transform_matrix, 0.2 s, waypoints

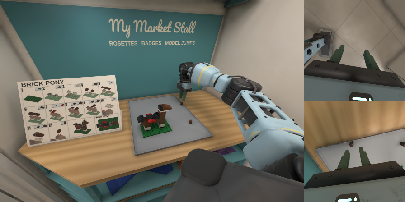R 489 -665 930, -2 -1 -100, -87 50 1, 29. L -33 293 260, -32 0 -95, 1 100 0, 60. Base. Head -45 31. Camera 194 -64 1286, 61 -61 -52, -71 -71 0
right matrix: -0.501 -0.865 -0.020 0.489 -0.865 0.501 -0.006 -0.665 0.015 0.014 -1.000 0.930; gripper: 0.029
left matrix: -0.948 0.005 -0.317 -0.033 0.006 1.000 -0.002 0.293 0.317 -0.004 -0.948 0.260; gripper: 0.060
base: 0.000 0.000 0.000
head: -0.784 0.542

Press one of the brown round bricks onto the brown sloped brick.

right matrix: -0.500 -0.866 -0.016 0.491 -0.866 0.500 -0.013 -0.674 0.019 0.007 -1.000 0.915
left matrix: -0.948 0.006 -0.317 -0.033 0.007 1.000 -0.002 0.293 0.317 -0.004 -0.948 0.260
